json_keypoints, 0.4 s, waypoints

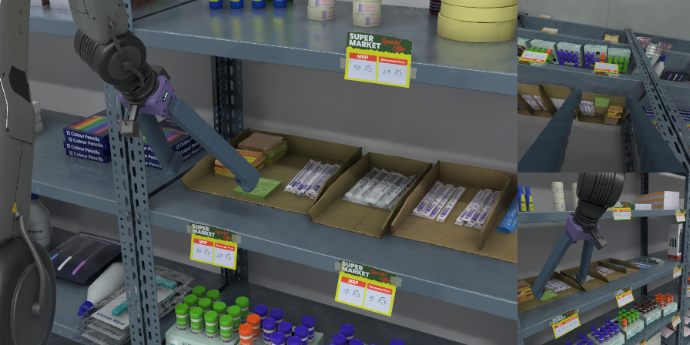R 675 -386 1045, 47 -45 -76, 69 72 0, 150. Camera -687 -117 1655, 88 -24 -41, -27 -96 -2
{"arm": {"points": [618.3, -332.0, 1136.5, 616.0, -447.5, 1045.6, 733.3, -324.7, 1045.2]}}

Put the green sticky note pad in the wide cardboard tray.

{"done": true}
